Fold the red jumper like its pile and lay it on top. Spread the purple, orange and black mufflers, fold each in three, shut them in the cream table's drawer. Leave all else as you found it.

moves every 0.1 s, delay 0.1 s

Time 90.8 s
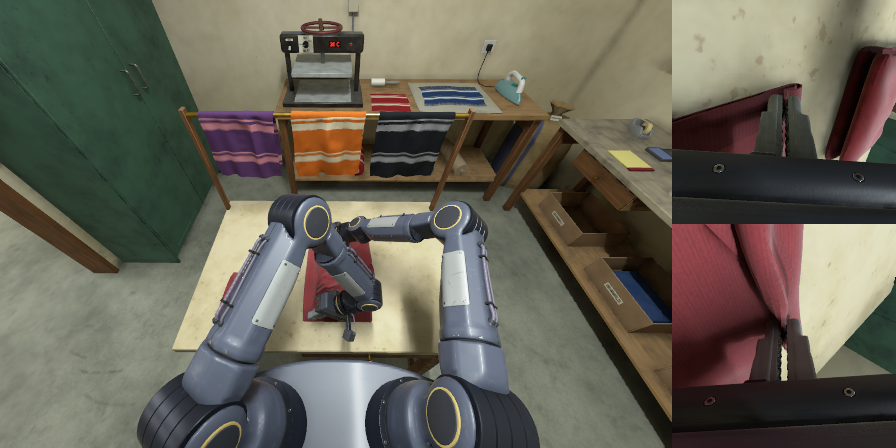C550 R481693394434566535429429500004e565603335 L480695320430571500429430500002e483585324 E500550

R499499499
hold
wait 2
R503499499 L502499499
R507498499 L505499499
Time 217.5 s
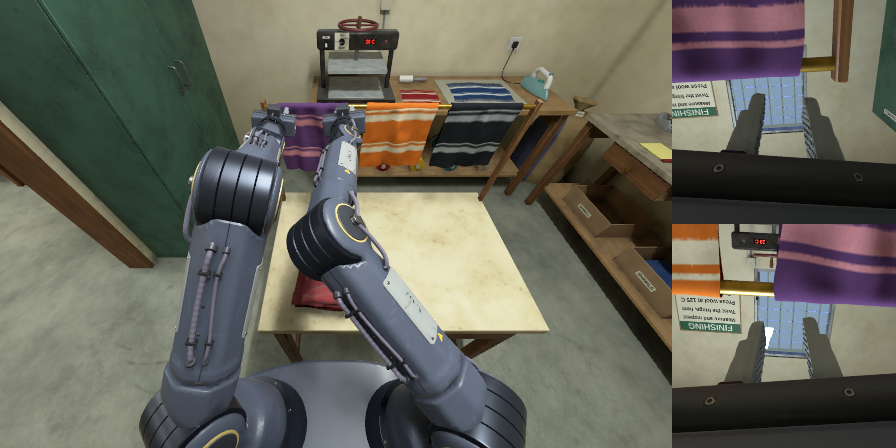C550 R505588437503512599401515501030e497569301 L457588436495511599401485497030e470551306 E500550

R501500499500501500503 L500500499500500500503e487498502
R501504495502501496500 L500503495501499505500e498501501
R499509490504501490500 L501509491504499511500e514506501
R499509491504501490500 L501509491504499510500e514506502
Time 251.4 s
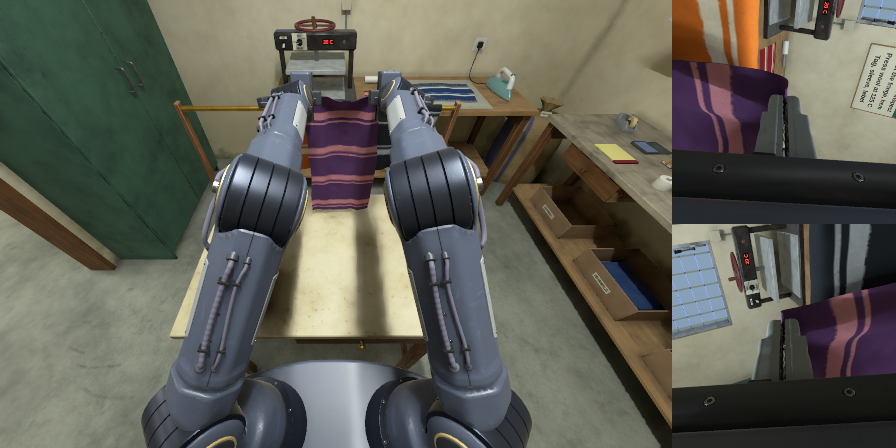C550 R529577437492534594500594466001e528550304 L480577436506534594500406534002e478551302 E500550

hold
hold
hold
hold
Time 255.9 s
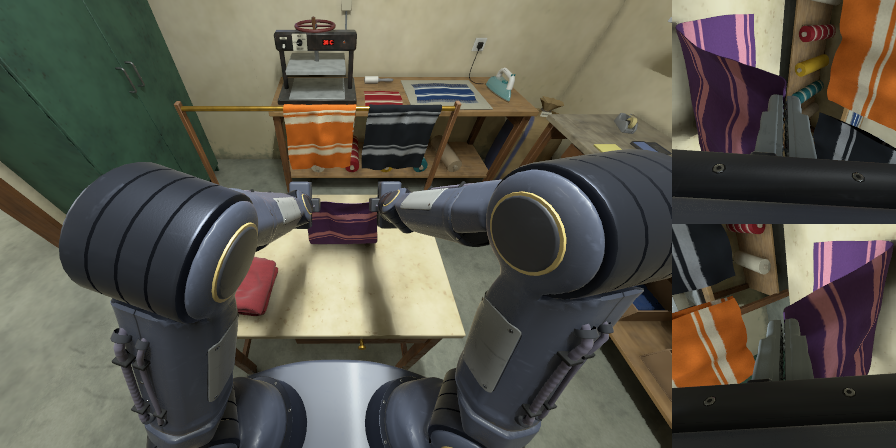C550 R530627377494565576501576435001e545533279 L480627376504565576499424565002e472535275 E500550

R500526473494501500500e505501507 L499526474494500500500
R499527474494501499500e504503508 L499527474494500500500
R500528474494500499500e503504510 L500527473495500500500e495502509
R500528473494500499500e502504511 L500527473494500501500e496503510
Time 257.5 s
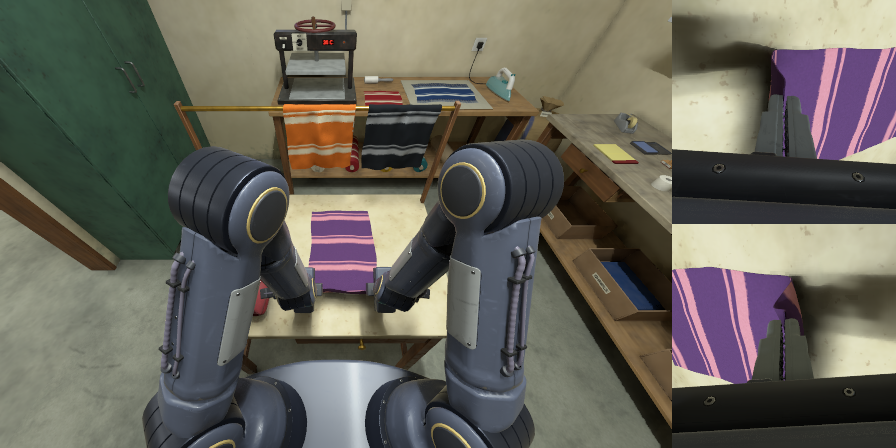C550 R531677332498591542501542409001e542547306 L480677331500590543499457590002e476547299 E500550

R500531477490501499500 L500531477489500501500
R500531479489501500500 L500531479489500500500
R500531480488500500500 L499531480489500500500
R499524484491499500500e500523519 L499524484491500500500
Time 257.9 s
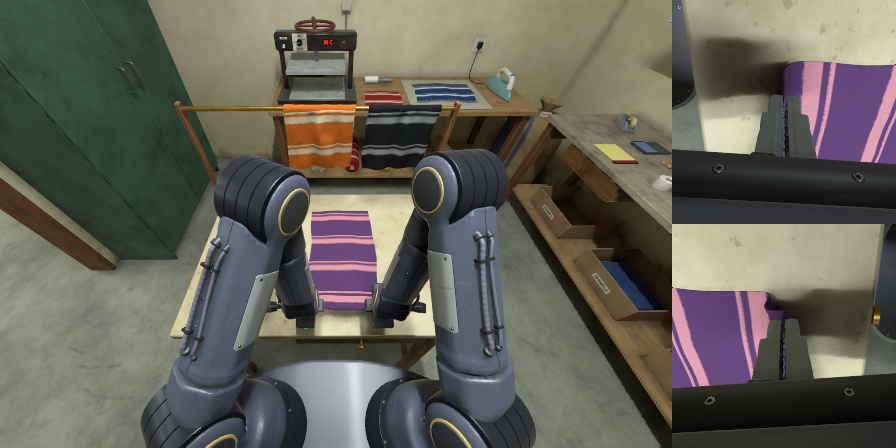C550 R531689324500596530501530404001e540556314 L480689323500596529499471596002e478555307 E500550

R499517487495500500500 L500517488494500500500
R501508493498500500500 L500508493
R500503496
hold
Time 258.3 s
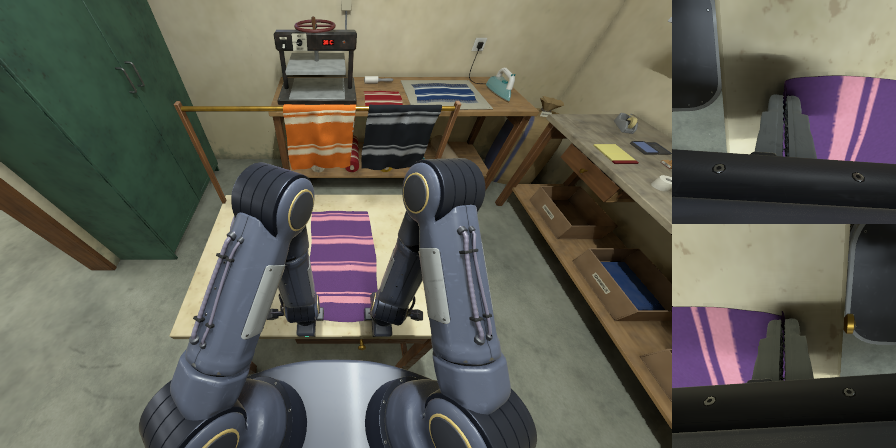C550 R531696319500598522502522402001e540563320 L480697318500598521499479598002e478561313 E500550

hold
hold
R500502497499500500512 L500501497499500500512
R500501497499500500528 L500500497499500500528
R500498496498500500500 L499498496
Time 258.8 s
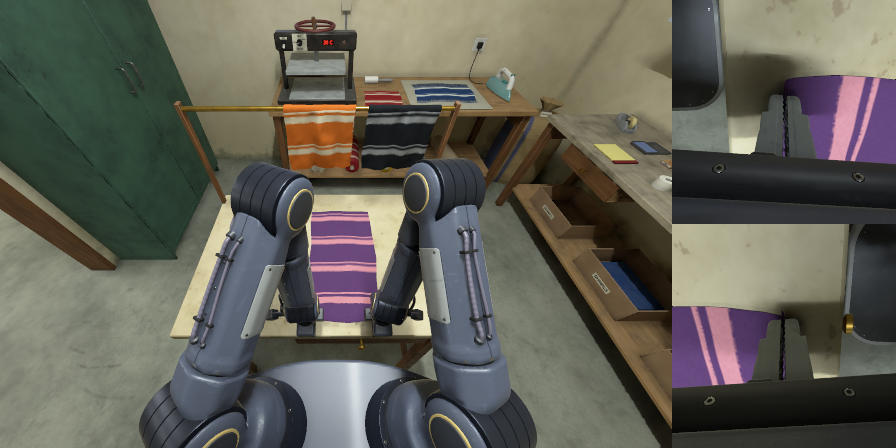C550 R531696319500598521502521402001e539562320 L481696318500598521499479598002e478561313 E500550

R500495495 L499494496498500500500
R496486499498500500500 L497486499498500500500
R493478504497500500500 L496478504498500500500
R494473514497500500500 L496473514497500500500
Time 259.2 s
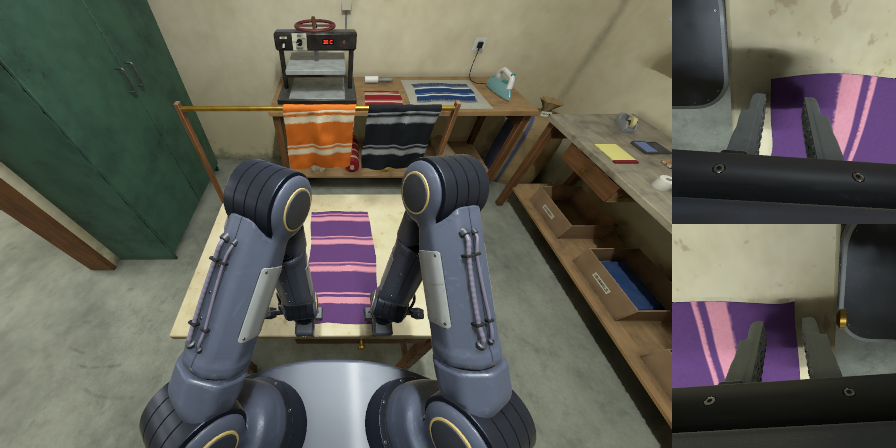C550 R529691319500598518502518402029e536555313 L479691318500598518499482598030e477555307 E500550

R497473523497500500500 L498472524496500500500
R498475535497501500500 L500474535496500500500
R499479543496500500500 L500480542496500501500e518498486
R500486545496500500500 L500487546497500501500e516508499
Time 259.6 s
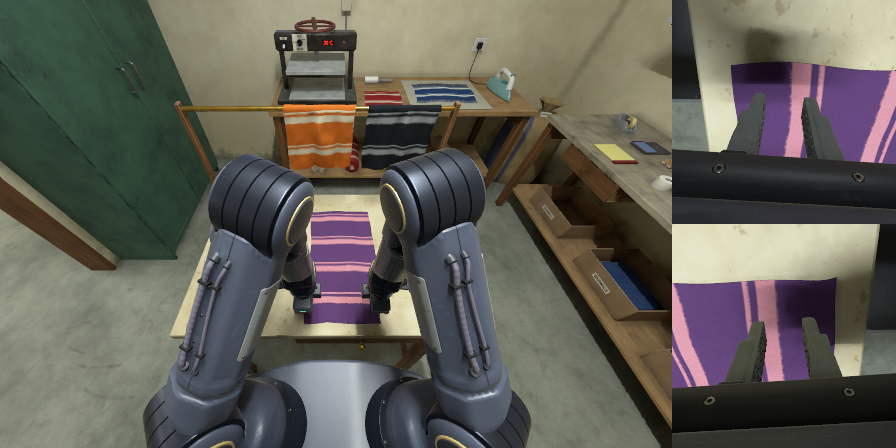C550 R528681333500599513501513401029e523548301 L479681332500599512499488599030e482549298 E500550

R501493544497500500500 L501494545497500500500e510513510
R500497544498500500500 L500498544e506517517
R500499544498500500500 L499499544498500500500e503518520
R500500544498500500500 L500499543498500500500e495518523
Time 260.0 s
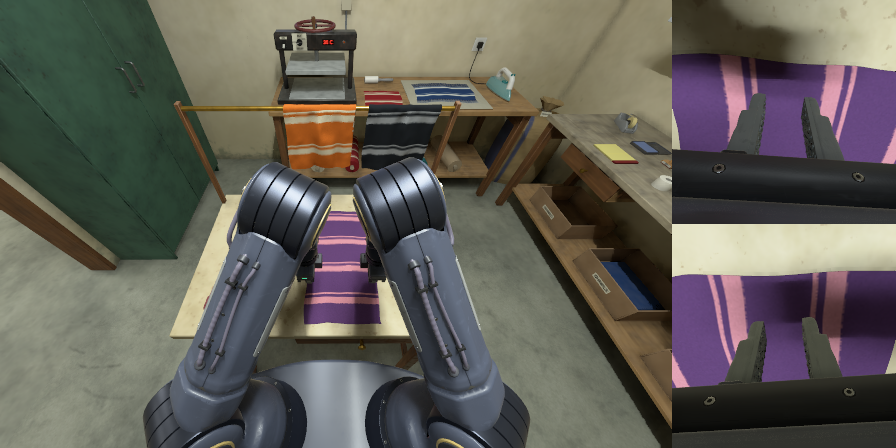C550 R528679352500600508501508400029e518555305 L479679352500600508499492600030e486556303 E500550

R500500544498500500500 L500500544498500500500e493519524
R500499545498500500500 L500500545
R501499545e499527522 L500499545499500500500
R500500544499500500500 L500499544498500500500
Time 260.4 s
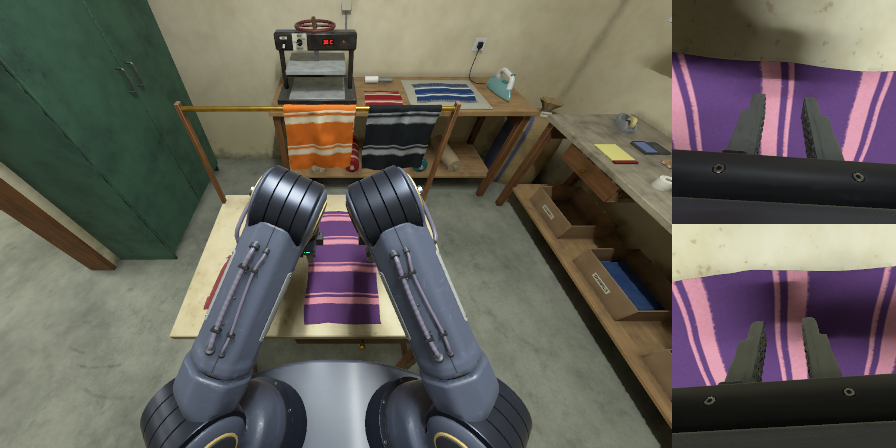C550 R528679371500600505501505400029e517565313 L479679371500600505499495600030e483565313 E500550

R500500544498500500500 L499500544498500500500
R500502544 L500503544
R500506543499500500500 L501506543499500500500
R500510544499500500500 L500510543499500500500
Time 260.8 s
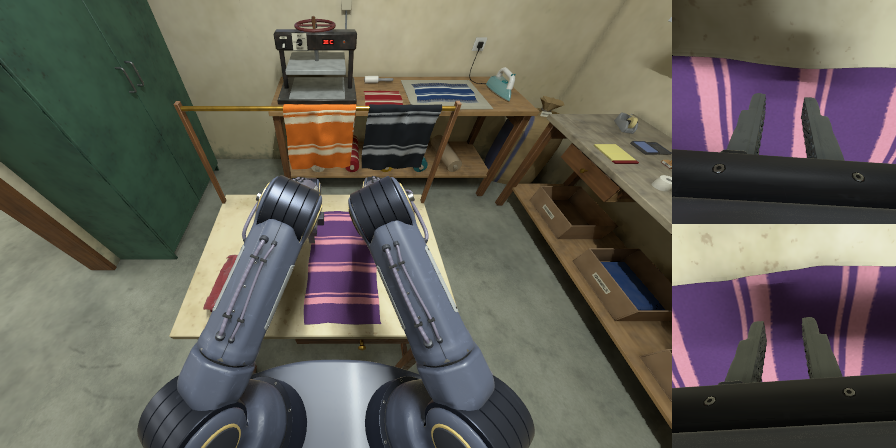C550 R528680391500600502501502400029e520579324 L478680390500600502499498600030e480579323 E500550

R500512542499500500500 L500512542499500500500
R500510533 L500510533499500500500
R499507522500500500500 L501507522
R499502511 L501502511
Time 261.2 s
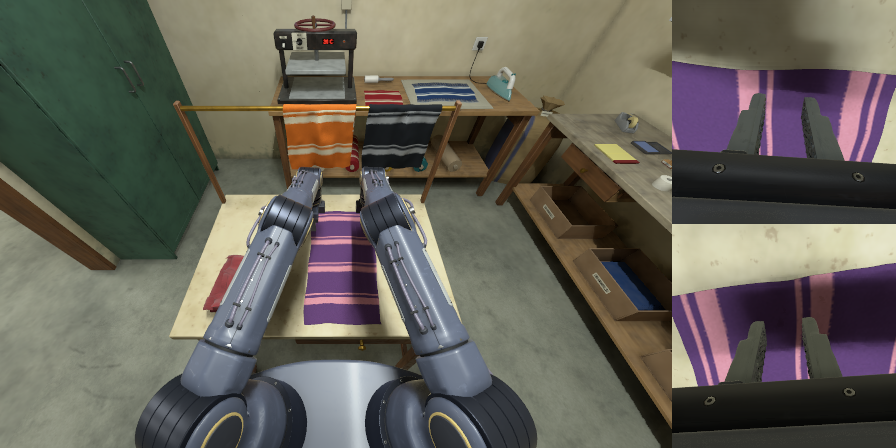C550 R528685404500600500501500400029e526594330 L478685403499600499499501600030e475594330 E500550

hold
L500499499
hold
hold
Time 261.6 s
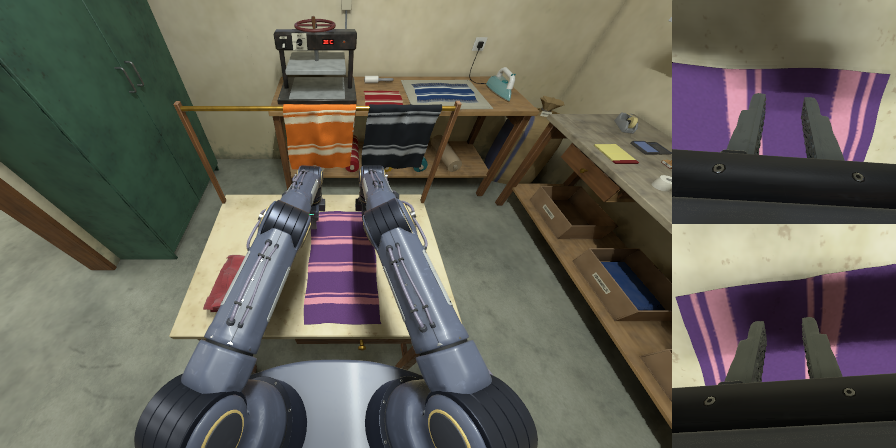C550 R527685406500600500501500400029e527598332 L478685406499600500499500600030e473600332 E500550

hold
B504500500
B515500500
B529500500
B540500500
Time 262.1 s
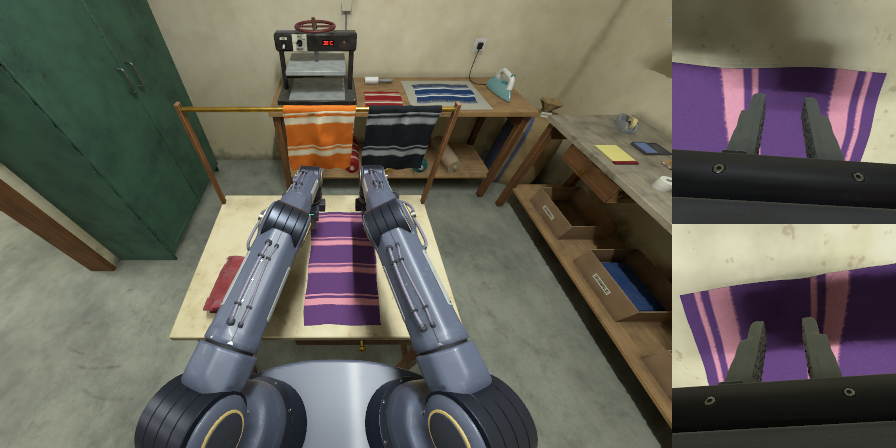C550 R527685407500600501501501400029e528599336 L478685407500600501499499600030e473600335 E500550

B545500500
B542500500
B533500501
B520500501
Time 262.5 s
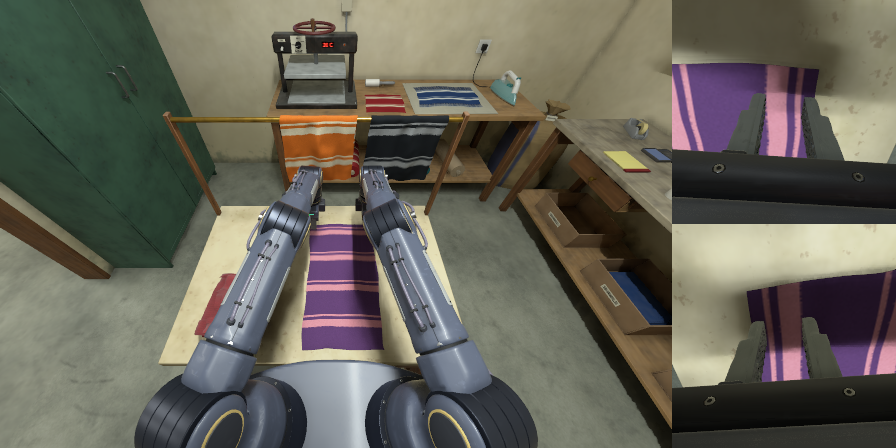C550 R528686406500600500501500400029e527598333 L478686405500600500499500600030e473599332 E500550

hold
hold
hold
hold
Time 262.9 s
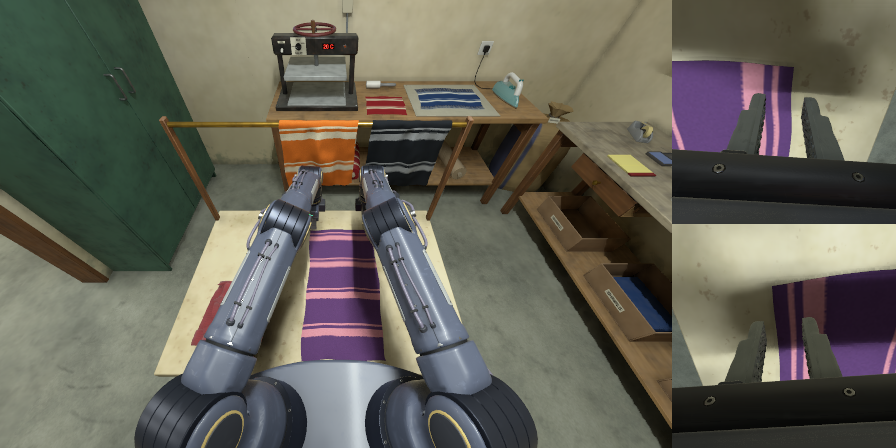C550 R527685406500600500501500400029e527598332 L478685406500600500499500600030e473599332 E500550

hold
hold
hold
R501507500 L500507499
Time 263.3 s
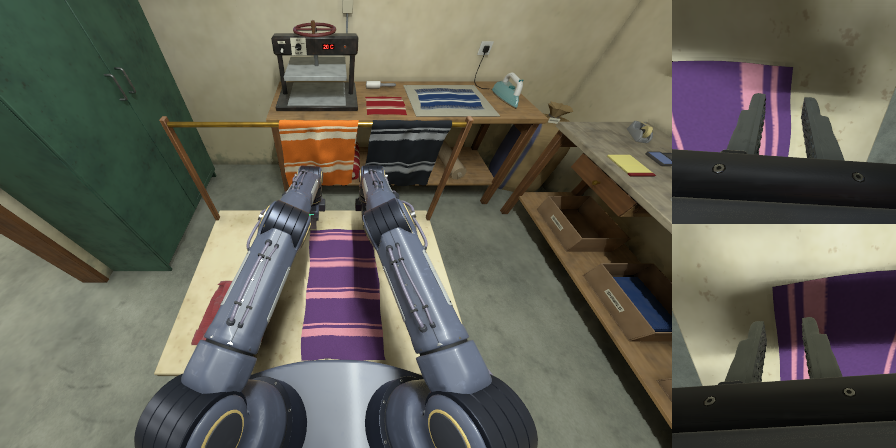C550 R528685406500600500501500400029e527598332 L478685406500600500499500600030e473599331 E500550

R503517502 L501516501
R503522501 L500522500
R501521499500500501500 L500520499
R499517498 L500517498
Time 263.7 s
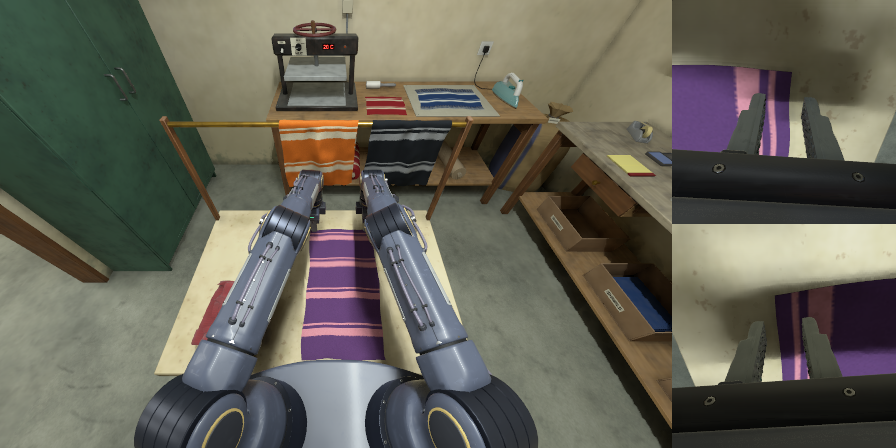C550 R528692407500600500501500400029e529605333 L478692406499600500499500600030e472606332 E500550

R500512499 L500513499
R500507499 L500507499
R500504498500500500494 L500504498500500499494
R500501497 L500501497
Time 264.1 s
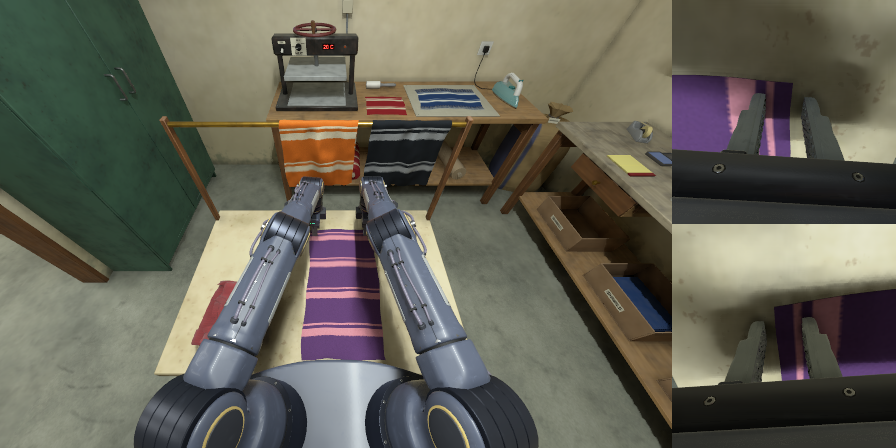C550 R528697407500600500501500400029e530609334 L478697406500600500499500600030e472610333 E500550

R500500495500500500488 L499501495500500500488
R500500495 L499501494
R500500495501500500474 L499501493500500500470
R500500493 L500501492
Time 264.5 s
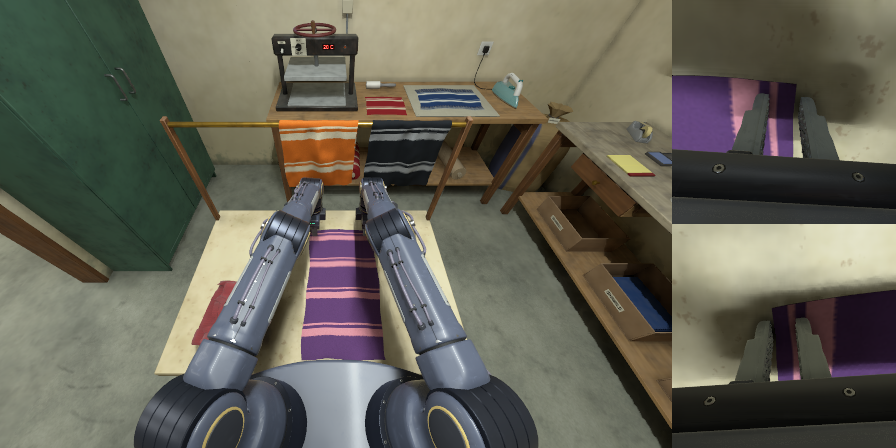C550 R528698406500600500501500400012e529606334 L478697405500600500499500600012e472607333 E500550

R500500489 L500501490
R500500492 L500501492
R500500496
hold
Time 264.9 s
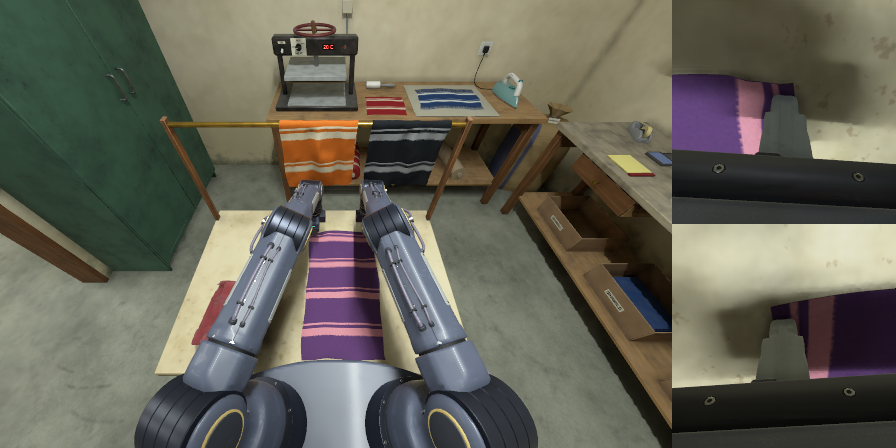C550 R528697404500600501501501400000e527603333 L478697403500600500499500600000e474604332 E500550

hold
R500496498 L500497498
R500492498499500500530 L500493497500500500530
R500490495 L501490495
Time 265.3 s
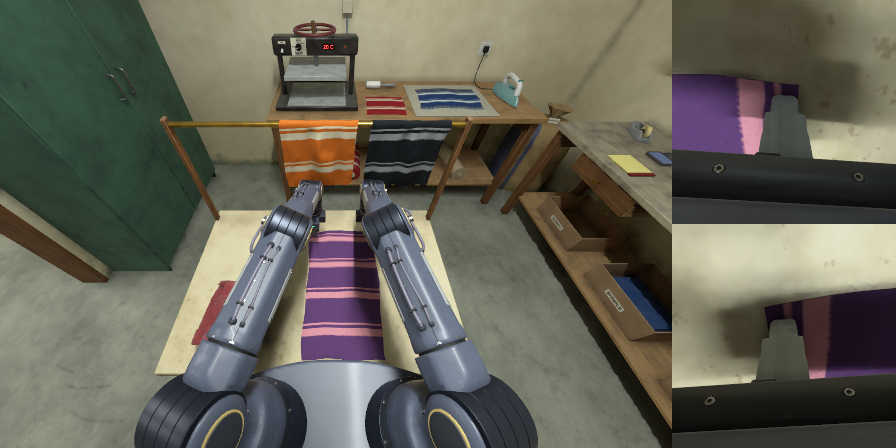C550 R528696403500600500501500400000e527602333 L478696402500600500499500600000e474602332 E500550

R501490492500500500540 L501491491500500500540
R500493489501500500540 L500494488500500500540
R500497488501500500540 L500497488500500500540
R499499492500500500500 L499498492500500500528
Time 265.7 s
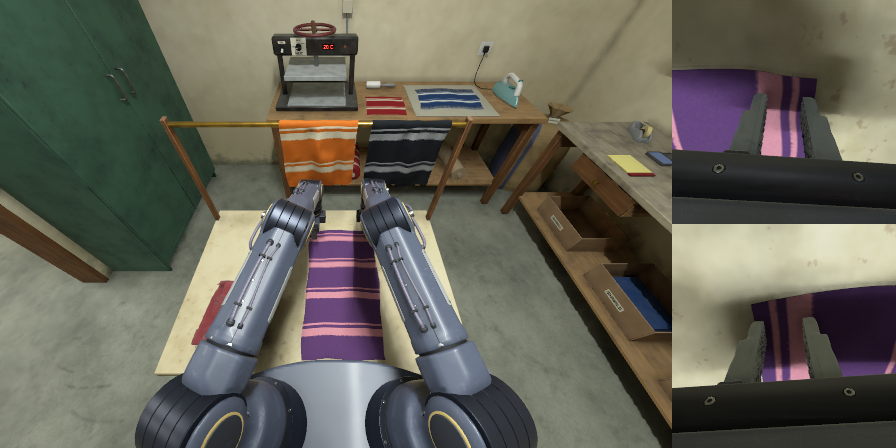C550 R528694399500600500501500400044e525595331 L479694399500600500499500600042e476596330 E500550

hold
L500499499
hold
R501500498 L500500499
R500504498 L500504499
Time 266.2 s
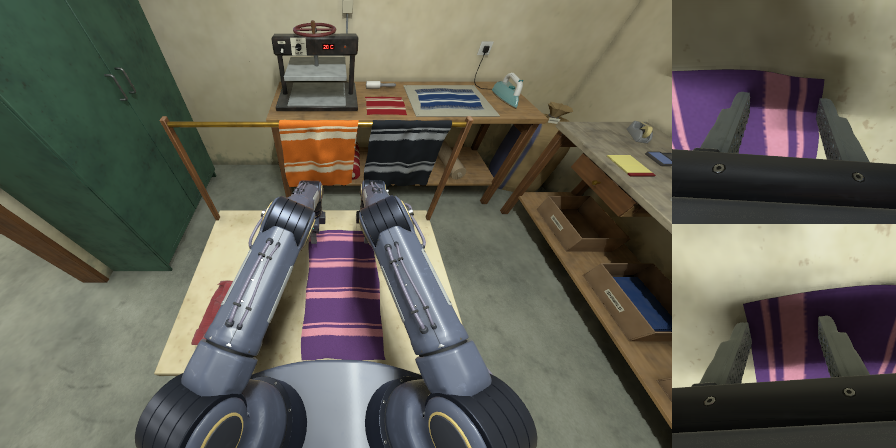C550 R528694399500600500501500400056e525595331 L479694398500600500499500600055e476595330 E500550

R499508498 L499509499
R500509498 L499509499
R500507498 L500507499
R500504499 L500503499
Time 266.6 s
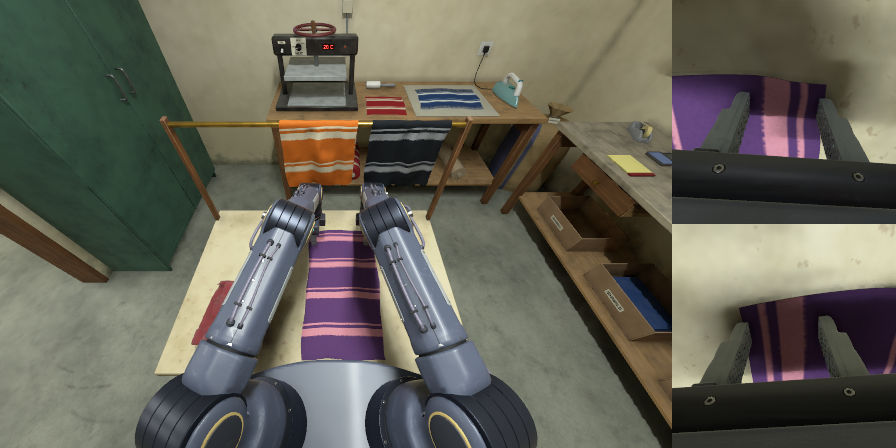C550 R528697398500600500501500400056e525597331 L479697398500600500499500600055e476598330 E500550

R500501499500500500492 L500502498500500500493
R500501498
R500501497500500500490 L500502497500500500490
R500501496 L500502495500499500490
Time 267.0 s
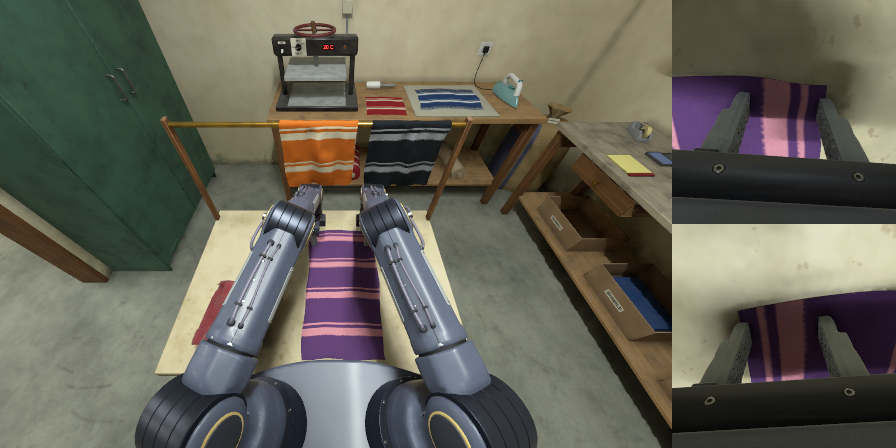C550 R528698399500600500501500400056e525597332 L479697398500600500499500600055e476598331 E500550

R500501495500500500490e495502499 L500502494500499500490
R500501495500500500490e495501498 L499502495500500500490
R500501494500500500490 L499502494500500500490
R500501494500500500493 L500502493500500500490
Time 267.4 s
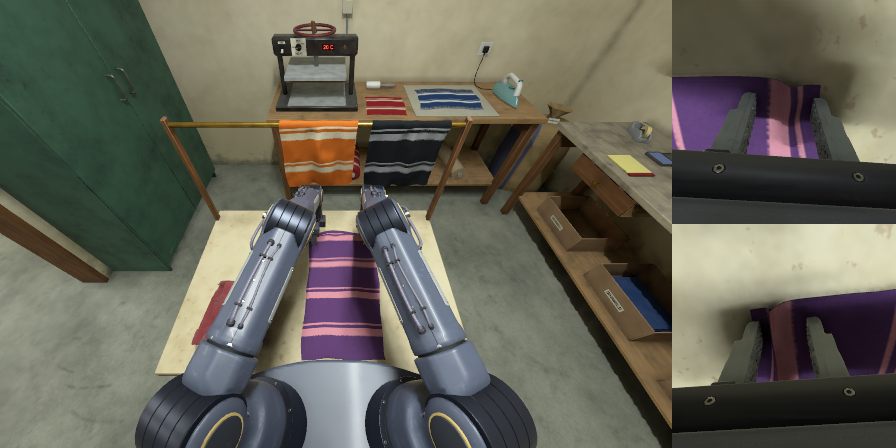C550 R528698397500600500501500400032e524596331 L479697397500600501499499600045e476596330 E500550

R500501494500500500490 L500502493
R500501495 L500502495500500500490
R500501495500500500493 L500502494500500500490
R500501494 L499502494500500500490
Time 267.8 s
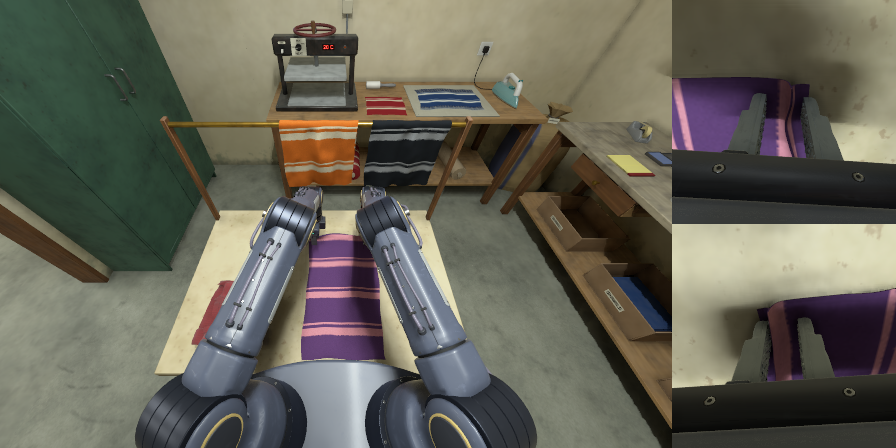C550 R528698396500600501501501400017e523594330 L479697395500600501499499600025e477594330 E500550

R500501494499500500494 L499502494499500500490
R500501494 L500502495500500500493
R500501494500500500494 L500502494500500500492e504501499
R500501493500500500494 L500502492500500500495
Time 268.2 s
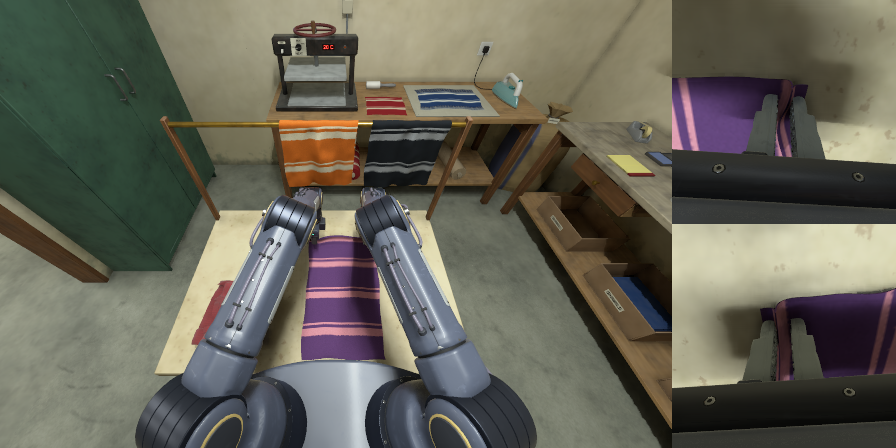C550 R528697394500600500501500400005e523593330 L479697394500600501499499600007e478593329 E500550

R500501493 L499502492
R500501494 L499502493
R500501495 L500502494
R500501496
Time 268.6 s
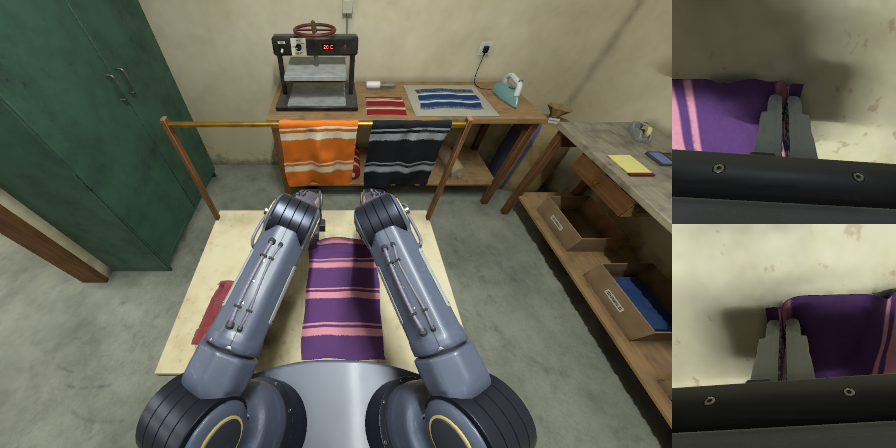C550 R528697392500600500501500400003e522592329 L479697392500600501499499600003e479591328 E500550

hold
hold
hold
hold
R501495498501500500500 L500496497500500500500
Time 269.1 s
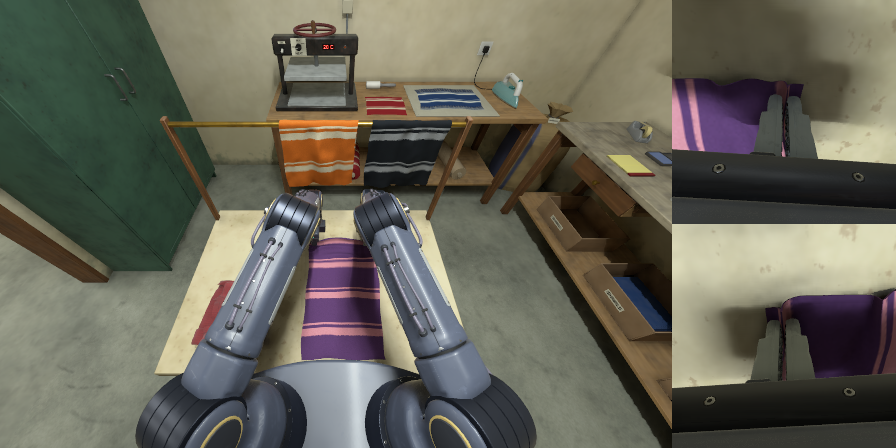C550 R528697392500600500501500400003e522591329 L479697392500600501499499600003e479591328 E500550

R502488498502500500500 L501489497501500500500
R502480497503500500500 L502480497503500500500
R502476495505500500500 L501476494505500500500
R501475491507500499500 L500475490507500500500
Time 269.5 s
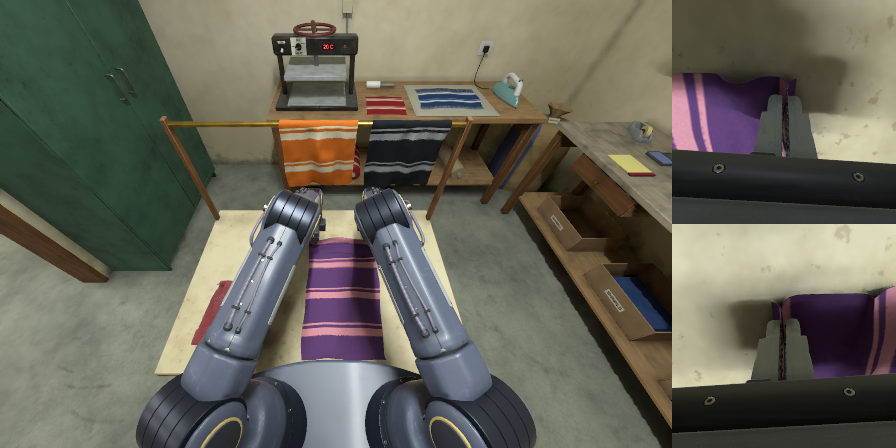C550 R529692391499600504501504400002e522583326 L479692390500600504499496600003e480583325 E500550

R500476486507500499500 L500476486508500500500
R499480483508500500500 L500480483508500500500
R500483481508500500500 L500483481508500500500e506473481
R500487478508500500500 L500487479508500500500
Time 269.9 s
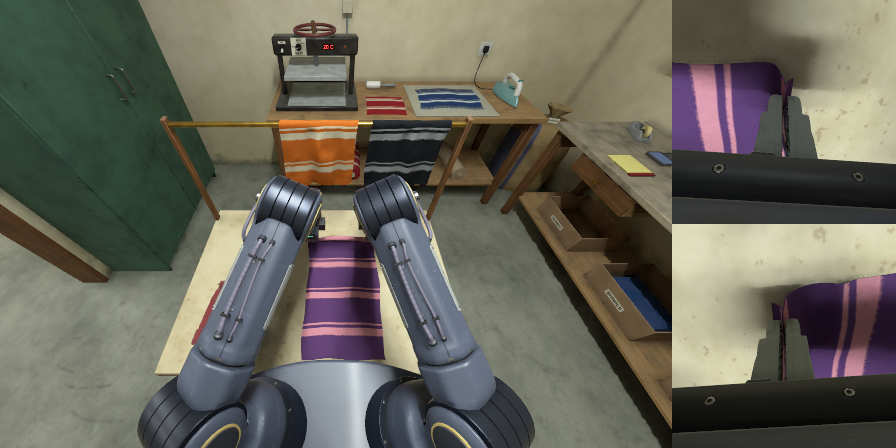C550 R529683385500599515501515401002e521570318 L479683385500599515499485599003e482570317 E500550

R500490477509500500500e499476483 L500490477509500500500
R500492475509500500500 L500492475509500500500
R500494474509500500500 L500493474509500500500
R500497475508500500500 L500497475508500500500
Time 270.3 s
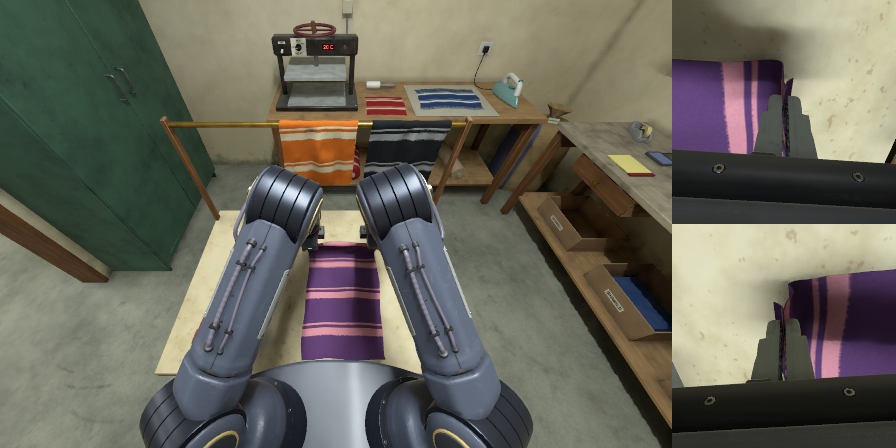C550 R529679376499596528501528404002e523559311 L479679375500596528499472596003e482560310 E500550

R500500475508500500500 L500500476508500500500
R500503476508500500500 L500503476508500500500
R500507475507500500500 L500506475508500501500
R500509476507500500500 L500509476507500500500
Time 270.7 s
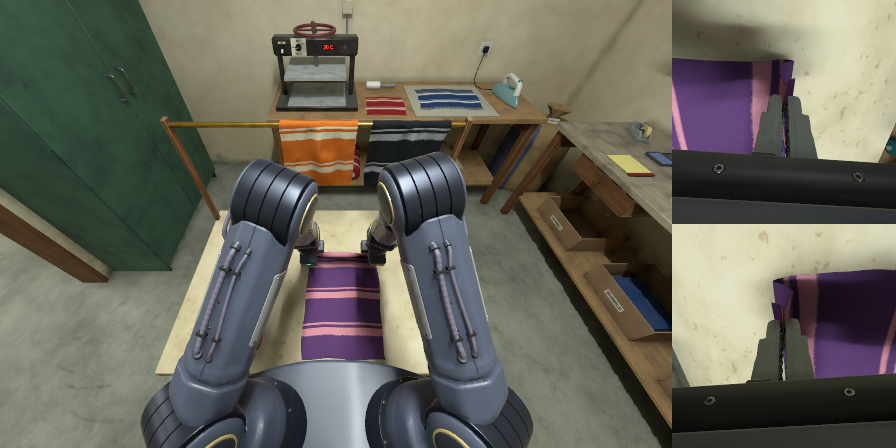C550 R529680366499592539501539408002e531554310 L480680365500592539499461592003e481556306 E500550

R501510477508500500500 L500510477507500500500
R500510478507500500500 L499511478507500500500
R500512478507500500500 L500513478507501500500e496509511
R499514480506500500500e513518517 L500514479506500500500e497513513
